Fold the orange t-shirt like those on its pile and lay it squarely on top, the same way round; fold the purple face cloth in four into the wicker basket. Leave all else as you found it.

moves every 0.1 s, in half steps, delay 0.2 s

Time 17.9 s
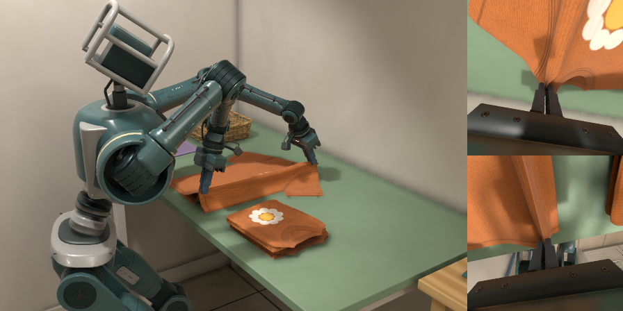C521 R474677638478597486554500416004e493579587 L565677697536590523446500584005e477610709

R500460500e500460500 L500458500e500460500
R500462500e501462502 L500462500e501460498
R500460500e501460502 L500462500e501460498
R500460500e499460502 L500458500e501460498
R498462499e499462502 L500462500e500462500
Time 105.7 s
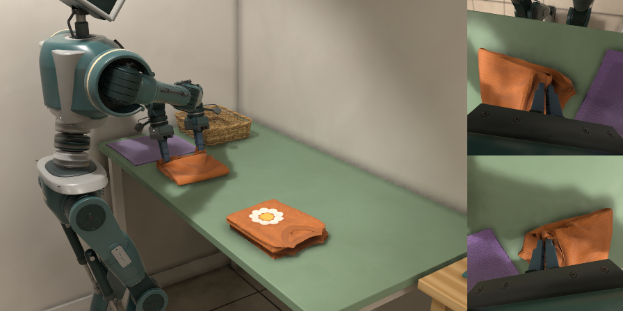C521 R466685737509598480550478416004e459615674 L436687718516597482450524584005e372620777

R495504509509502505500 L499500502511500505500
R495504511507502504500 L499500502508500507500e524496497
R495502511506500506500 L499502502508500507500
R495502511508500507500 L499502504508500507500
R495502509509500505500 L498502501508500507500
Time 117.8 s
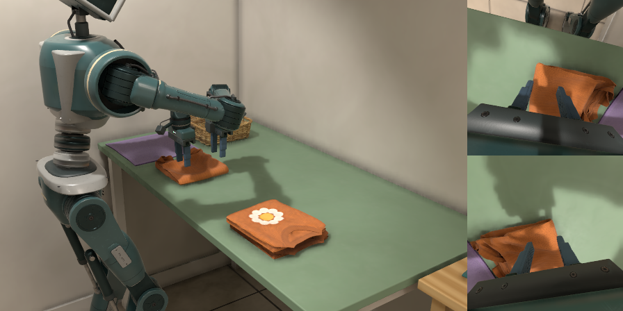C521 R485678706497600498554500416046e494617632 L455678687503600502446500584046e416623751

R503526497 L503526497
R503528497 L503528497
R501530496 L503530497
R501532498 L501532498e497508495
R500530500 L499530498e497506497
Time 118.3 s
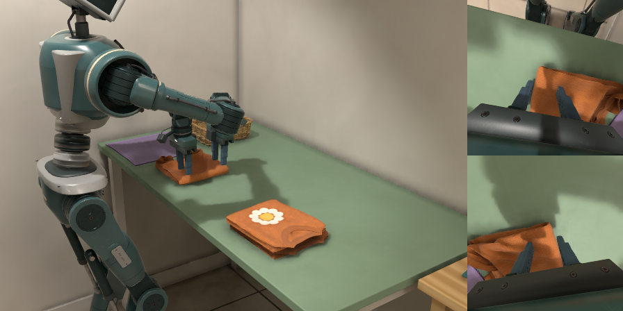C521 R485685704497600498554500416046e493620631 L456685686503600502446500584046e416626749

R500520500 L500518500
L500508500
hold
hold
hold
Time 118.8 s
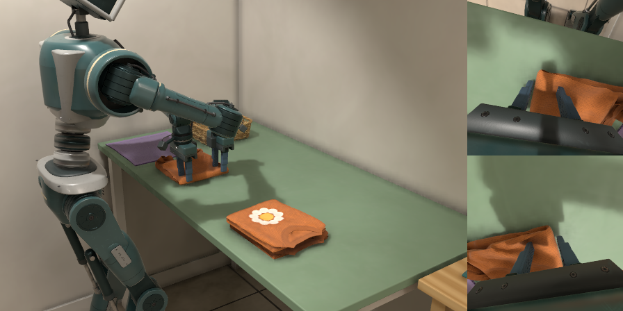C521 R485689704497600498554500416046e492622632 L456689685503600502446500584046e415628748

R500502500 L500502500
R500506500 L500504500
R498508499 L500506500
R498506499 L500506500
R500506500 L500506500
R500508500 L502506501
R500508500 L502506501
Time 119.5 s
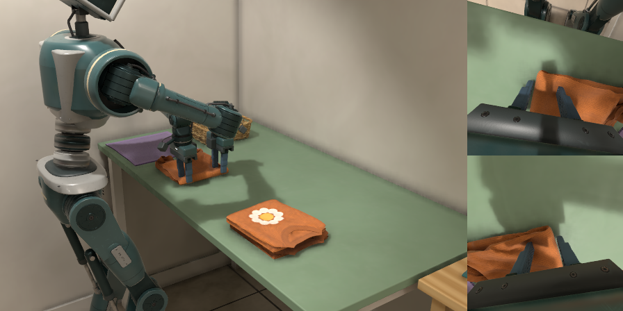C521 R485691704497600498554500416046e491622632 L456691685503600502446500584046e415628748

R500508500 L499506502
R500506500 L499506502
R500504500 L500504500
R500506500
L500504500
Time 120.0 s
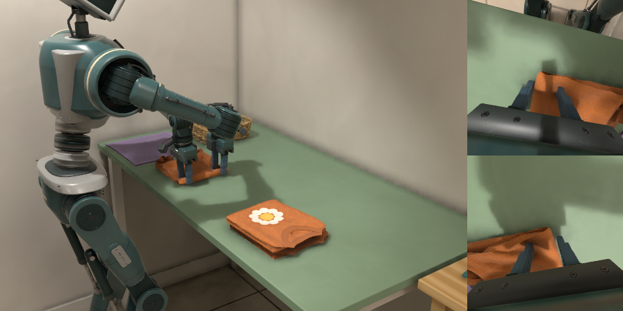C521 R485692704497600498554500416046e491623632 L456692685503600502446500584046e415629748

L500506500
R501506498
hold
hold
hold
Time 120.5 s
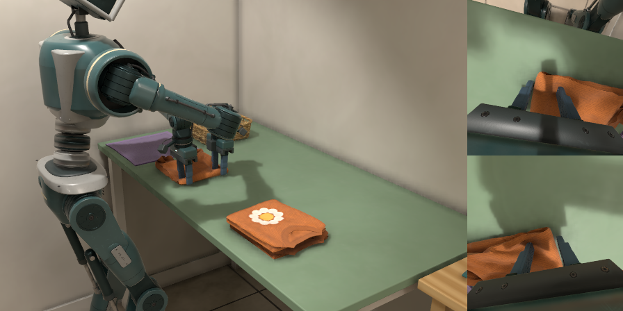C521 R485692704497600499554501416046e491623632 L456692685503600502446500584046e415629747

R500506500498500499460 L499504502498500499460
R501506498498500499460 L500504500498500499460
R501506498498500499490 L500504500500498500460
R501506496498500499490 L501506498500500500490
R501506496498500499490 L501506498498500499490
R501506496498500499490 L500504500498500499490
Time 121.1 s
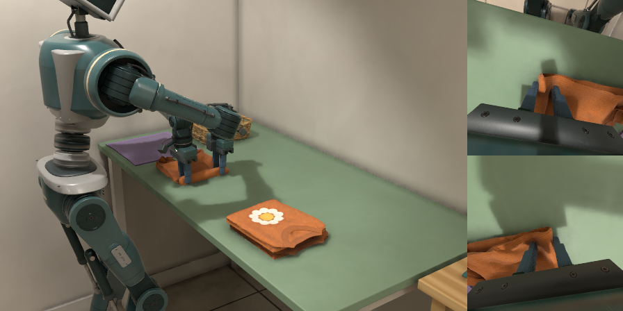C521 R485692704497600499554501416023e491623632 L456692685503600502446500584024e415629747

R501506498498500499490 L499506502500500500490
R500508500498500499491 L500506500500500500491
R502506499498500499493 L500504500500500500492
R502506499498500499494 L498506499498500499493
L498506499
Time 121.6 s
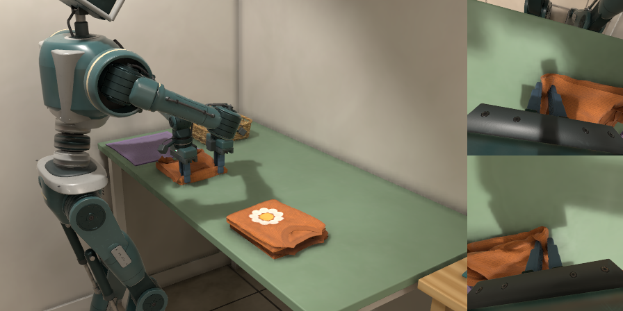C521 R485692704497600498554500416008e491623632 L456692686504600502446500584009e415629747

hold
L500506500499500502500
hold
hold
hold
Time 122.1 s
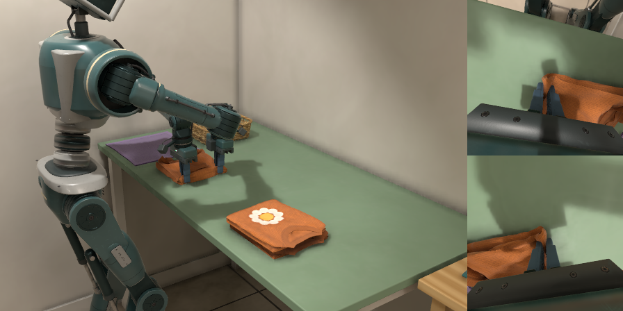C521 R485693704497600497554500416007e491623632 L456692685504600502446500584009e415629748

L498506499
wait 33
R502508499
hold
hold
R502506499
hold
hold
hold
hold
hold
R499498504502500501500 L496496505501500502500
R495488509 L493486508
R495480511504500501500 L493480510501500502500
R493474510 L493476510501500502500
R495470509502500501500 L493472508503500503500
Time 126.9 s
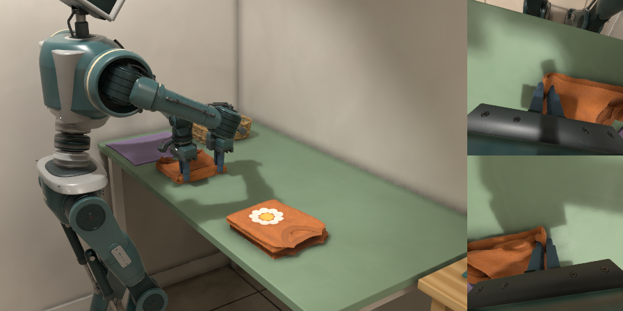C521 R484691705496600499554501416007e491622632 L455690687502600503446499584008e414628749

R495466509502500501500 L495468509
R496466507502500501500 L498466508
R496466505502500501500 L498466506
R499462504 L497462503
R499458502 L498458501
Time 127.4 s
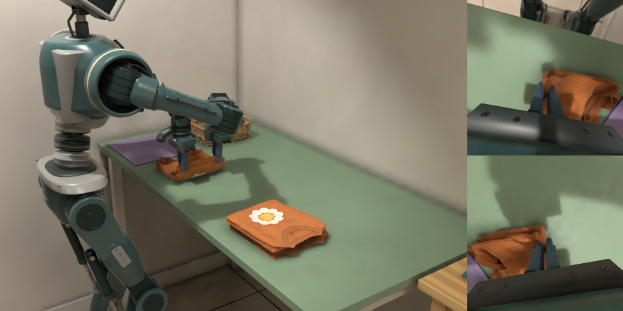C521 R483681708496600501554503416007e492619633 L454681689501600504446497584008e415624751

R499454502 L499456502501500502500
R499450502 L499450502
R500448500 L499446502e510472507
R499444502 L499444504e510470507
R499442502 L499444502e508474507
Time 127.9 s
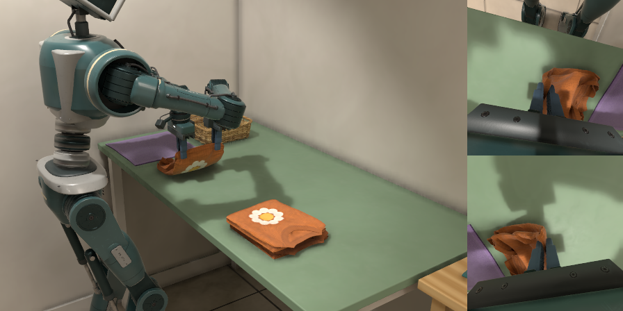C521 R482669708496600501554504416007e495613633 L453669690500600504446496584008e417618753

R498442501 L499444502e513460506
R498442499 L499442502e517440507
R500444500 L499444502e514434510
R502446501 L500448500e510440507
R500450500 L500450500e507454504
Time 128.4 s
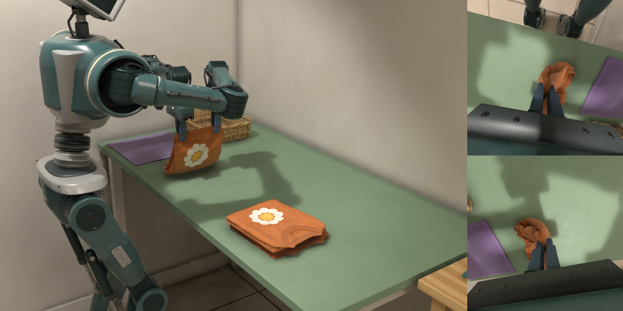C521 R482652708496600502554504416007e496606634 L453652690500600505446496584008e421605755

R501452498 L501454498e506466500
R501456496 L503456497e506458500
R504458493498500499500e505466497 L506456494e509450499
R507458490e508454494 L507458490498498499500e507460490
R510458486498500499500e507458490 L509458484
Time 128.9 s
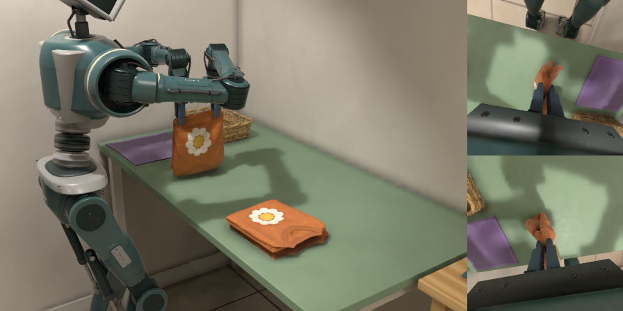C521 R482640708495600501554504416007e498599635 L454640690500600504446496584008e423593755

R512460483498500499500e507464485 L512460483499500498500
R512460481499500498500e507458483 L514460481e512466483
R513462479499500498500e505460483 L512462481498500499500e510456482
R513464479496500499500e503462482 L513464479498500499500e507458485
R515466479e503464484 L515466479499500498500e510474480
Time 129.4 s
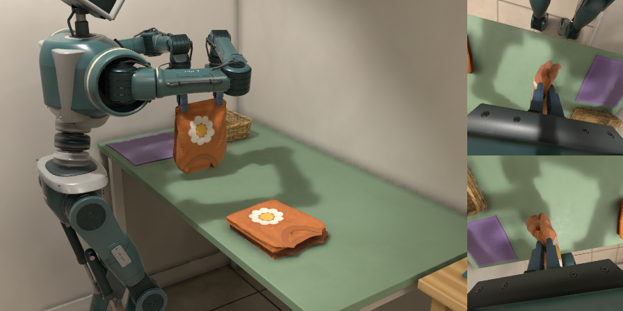C521 R485629704497600500554502416007e499587631 L457628685502600503446498584008e425583751

R508480488e502476488 L508480488e505488491
L503494497
R500500500 L500500500
hold
hold
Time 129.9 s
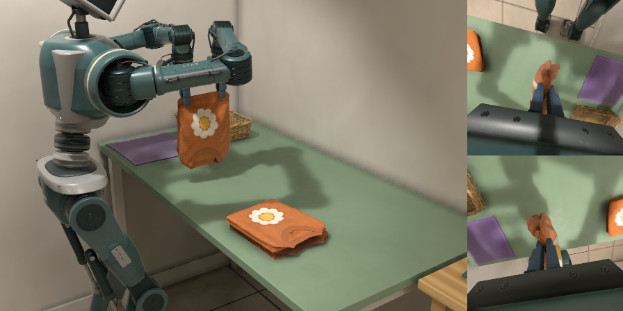C521 R487623700497600499554500416007e500582628 L459623682502600502445500584008e427579748

hold
hold
hold
hold
hold
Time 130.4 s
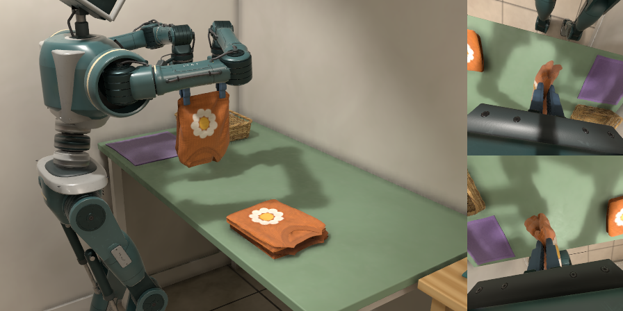C521 R487623700497600498554500416007e500582628 L459623682503600502446500584008e427579748

hold
hold
hold
hold
hold
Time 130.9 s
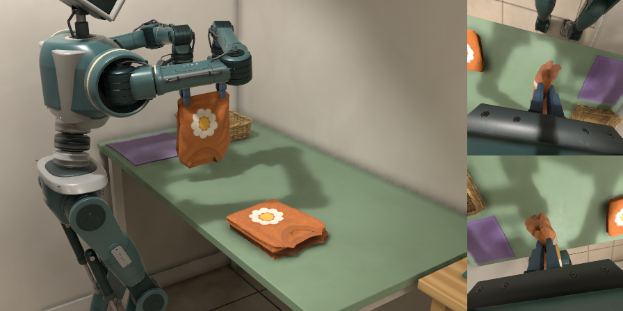C521 R487623700497600498554500416007e500582628 L459623682503600502446500584008e427579748

hold
B500498500
B500496500
B500494501
B499491501
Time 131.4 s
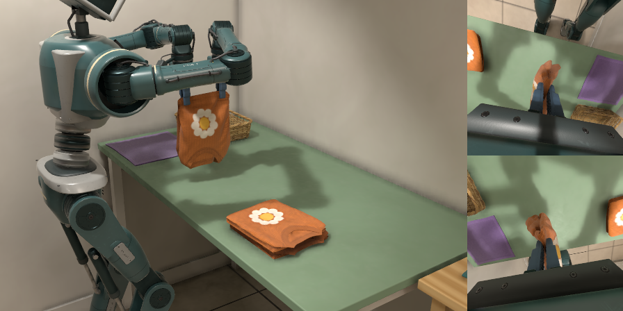C521 R488623699497600498554500416007e500582628 L459623681503600502446500584008e427579748

B499488501
B499486501
B499485501
B499483501
B500480502
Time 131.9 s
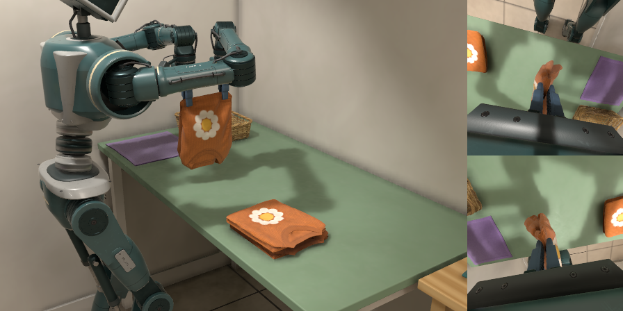C521 R490623695497600498555500416007e503582622 L462623676503600502445500584008e430579742

B499478502
B499476502
B499475502
B499473502
B498471502
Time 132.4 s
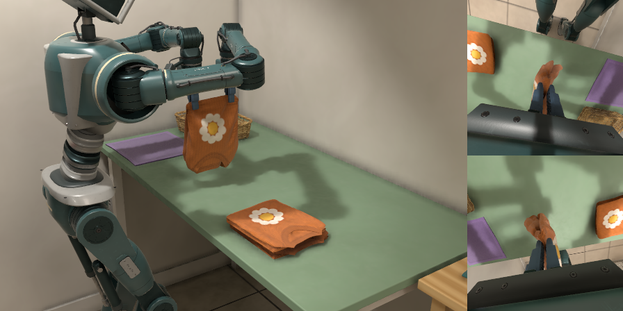C521 R496623685497600498555500417007e510582613 L468623667503600502445500583008e436579732

B498470503
B499468503
B499467503
B498466502
B498465502
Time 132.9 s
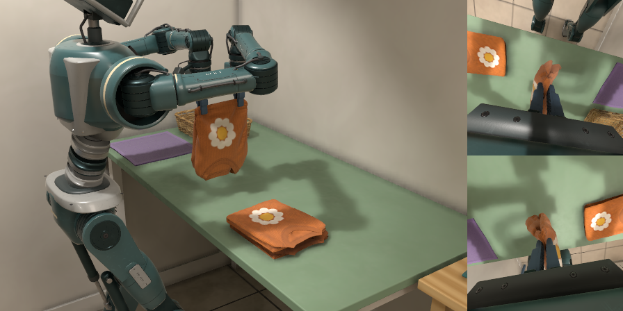C521 R504623672497600498556500417007e519582599 L476623653503600502444500583008e443579718

B498463503
B498462504
B498462503
B499461503
B499461503
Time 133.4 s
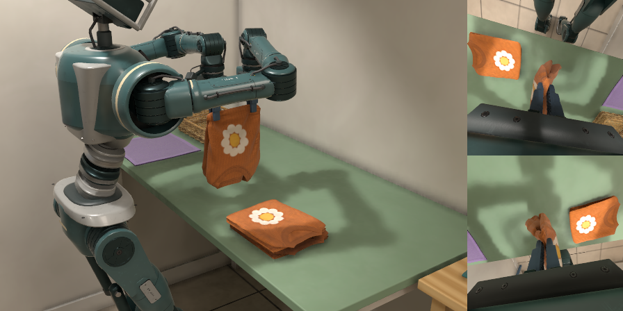C521 R515623654497600498557500418007e530582583 L487623635502600502443500582008e453579701

B498461503
B498461503
B498460504
B498460504
B498459503
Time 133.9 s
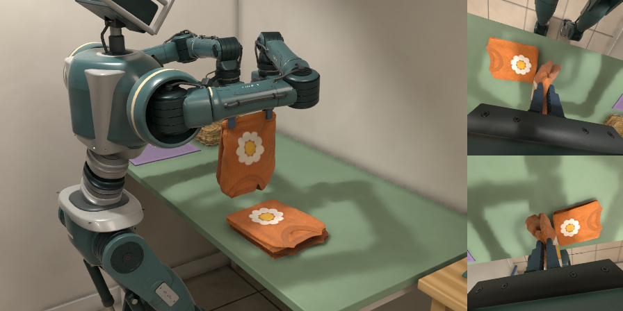C521 R526623638497600498558500419007e542582566 L498623618502600502442500581008e463579683

B498460503
B498461503
B498462503
B498463503
B498463503
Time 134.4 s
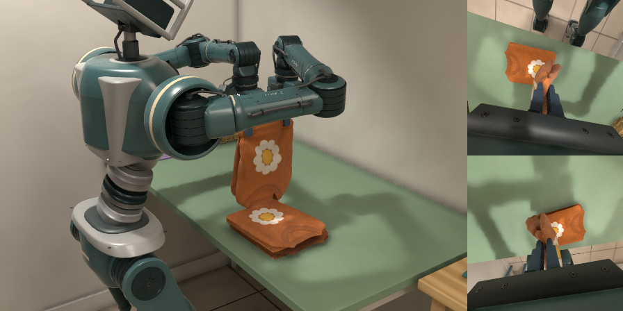C521 R537623620497600498559500419007e554582549 L510623600502600502441500581008e474579665

B499464503
B499465503
B498466503
B498467502
B499469502
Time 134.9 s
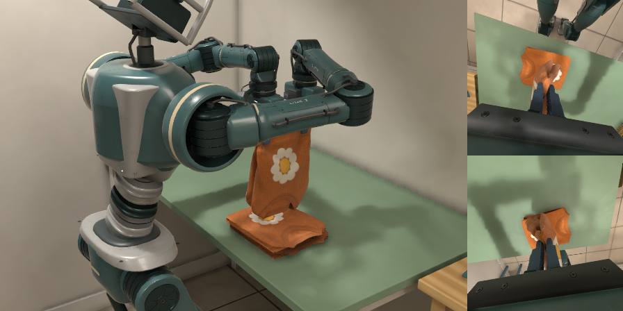C521 R548623605497600498560500420007e565582534 L520623585502600502440500580008e484579649

B499470503
B498472503
B498474502
B499475502
B499477502
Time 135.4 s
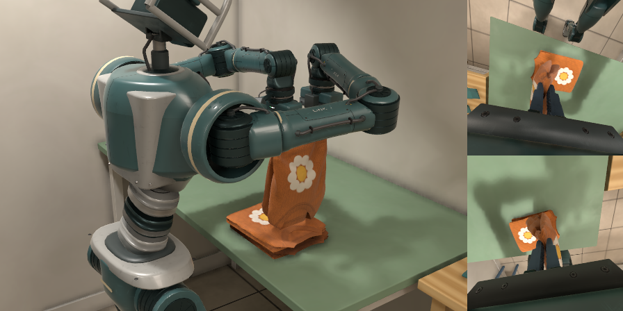C521 R556623593497600498561500420007e574582522 L529623572502600502439500579008e492579636

B499479502
B499481501
B499483501
B499485501
B500487501
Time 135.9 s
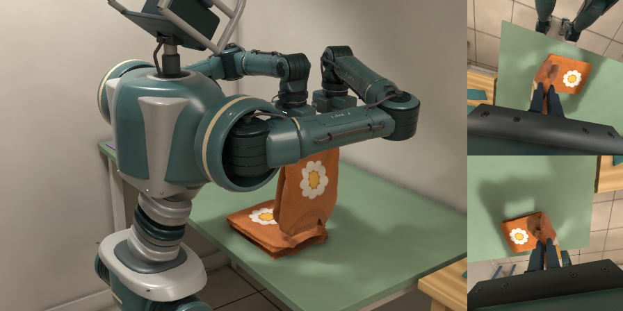C521 R562623584497600498561500421007e581582513 L535623563502600502439500579008e498579627

B500490501
B500492501
B499494501
B500496500
hold
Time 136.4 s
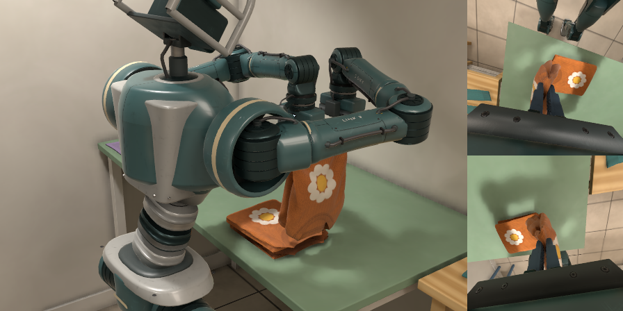C521 R565623580497600498561500421007e584582510 L538623559502600502438500579008e501579623

hold
hold
hold
hold
hold
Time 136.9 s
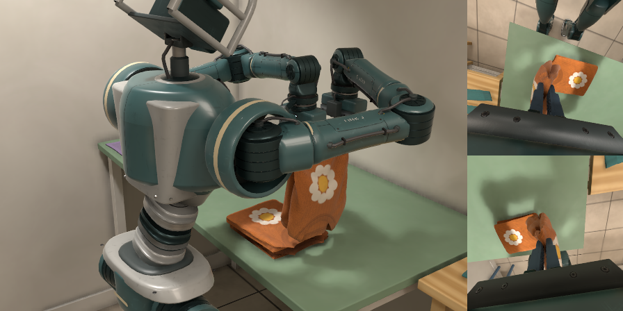C521 R566623580497600498561500421007e584582509 L538623559502600502439500579008e501579622

hold
hold
hold
hold
hold
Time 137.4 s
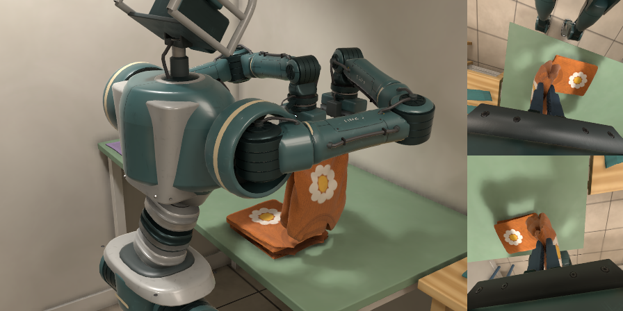C521 R566623580497600498561500421007e584582509 L538623559502600502439500579008e501579622

hold
hold
hold
hold
hold
hold
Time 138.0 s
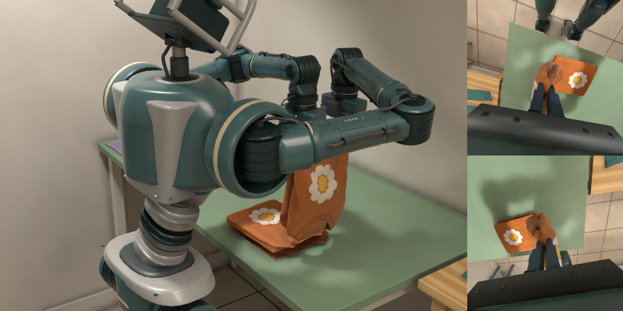C521 R566623580497600498561500421007e584582509 L539623559502600502439500579008e501579622

R512500483495500496500e502482486 L512500481495500496500
R525502466490500493500e504474480 L526502464490500493500
R529502459488500490500e505480478 L529502459488500490500
R529504461488498490500e503476478 L528504463490500491500
R525504466490498493500e500472479 L526504464490500491500
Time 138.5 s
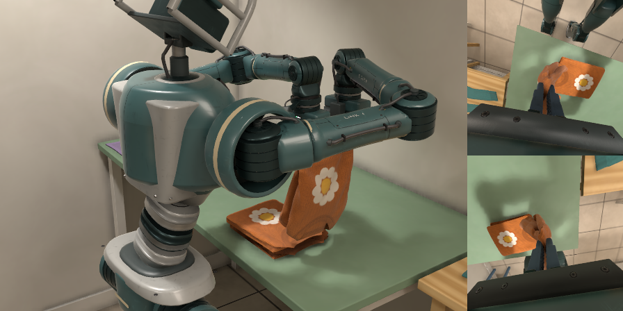C521 R570623573503600491561491421007e585578506 L544623552508600495439508579008e503580620

R523502467490500493500e500482485 L523504467488500490500
R520504469490500493500e501492490 L520506469490500493500
R520506475490500493500e499484489 L519506472490500493500
R518508476490500493500e497482495 L518508476490500493500
R515508479492500493500e497484495 L517508480490500493500
